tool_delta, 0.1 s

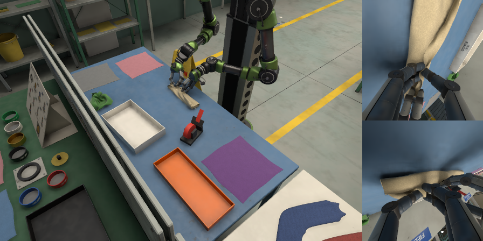R -61 902 1197, -6 57 -82, 91 -30 -28, 0, tips 0 -7 144, 12 6 146, -12 7 146. L -12 900 1137, -63 72 -28, -51 -66 -55, 0, tips 0 4 146, 12 -4 148, -12 -4 147. Base. Camera 944, -2 72 69, 100 3 0

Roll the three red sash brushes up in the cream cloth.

R502492492500500500500t500501499i500499499m500499500 L501500502500500500501t500483491i500516492m500513494 B500500500
